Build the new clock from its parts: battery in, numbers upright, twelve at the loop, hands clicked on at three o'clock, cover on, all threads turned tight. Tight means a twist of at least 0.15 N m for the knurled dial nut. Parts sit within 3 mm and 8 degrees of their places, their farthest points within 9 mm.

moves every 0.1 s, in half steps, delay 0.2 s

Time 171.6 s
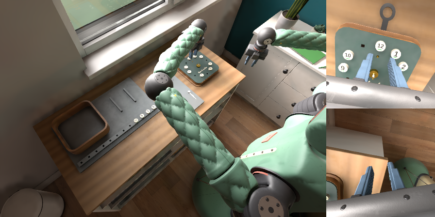C561 R633723448500600500592500460030e756671425 L542725463500600500575500566032e487653349

L421490389
L419492388
L419494388
L419496390e434494404
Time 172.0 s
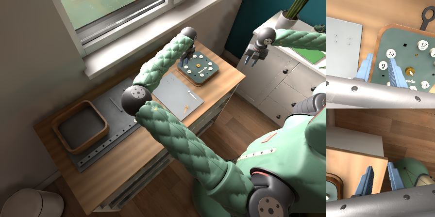C561 R633723449500600500592500460030e757671425 L526723441500600500575500566032e469650329

L419498388
L420498391500498500500
L419500388
L421500389
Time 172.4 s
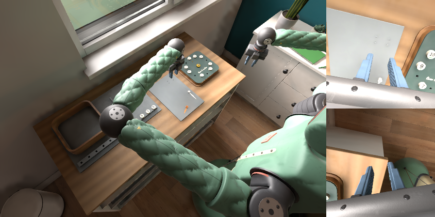C561 R633723448500600500592500460030e757671425 L509722419500600501575500567032e454648306

L421500389e460502391
L420502391e465502389
L421502393e471510392
L423506394e475516392
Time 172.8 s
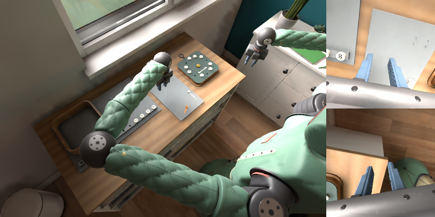C561 R633723448500600500592500460030e757672425 L492723397500600501574500567032e444648281

L421508389e480514385
L422510392e486512386
L422514392e491518386
L425522395e496522390
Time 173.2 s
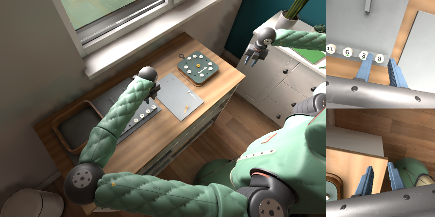C561 R633723448500600500592500460030e757672425 L476725376500600501574500567032e440650256

L432530405e500524405
L453532434
L474530461
L490518484
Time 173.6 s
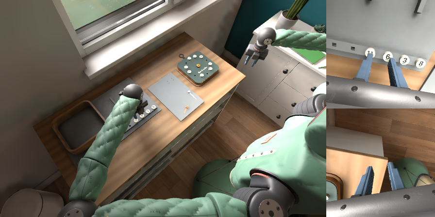C561 R633723448500600500592500460030e757672425 L462731357500600501574499567032e439654235

L496506494
hold
hold
L499508497500498500500
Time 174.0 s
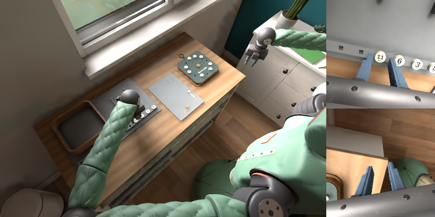C561 R633723449500600500592500460030e757672425 L461734356500600500574500567032e439655233

L499518497
L499518497
L499510497
hold
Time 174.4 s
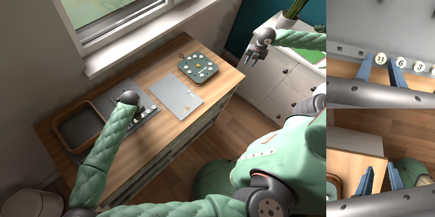C561 R633723449500600500592500460030e757672425 L460737355500600500574500567032e439657233

L501498498
L501498498500500500467
hold
hold
hold
